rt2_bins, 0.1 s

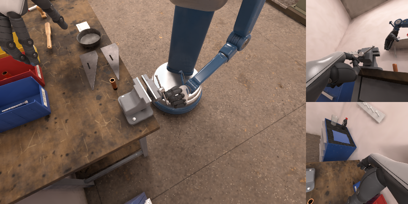R 740 -387 1260, 0 0 -100, 100 0 0, 136, tips 21 -16 175, 30 148 177, 6 149 178, -18 150 173, -40 147 146. L 599 -39 833, 64 -76 -9, -52 -35 -78, 0, tips 47 -111 134, 47 -145 175, 8 -57 91, -14 -53 83, -31 -53 77. Camera 1017 35 1581, -46 -13 -88, -29 96 1

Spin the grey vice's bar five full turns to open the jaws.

0 128 129 128 128 129 128 0 128 128 128 128 128 128 128 128 128 128 128 128 128 128 128 124 125 149 128 128 128 255 128 128 128 127 128 128 128 128 128 128 128 128 128 128 128
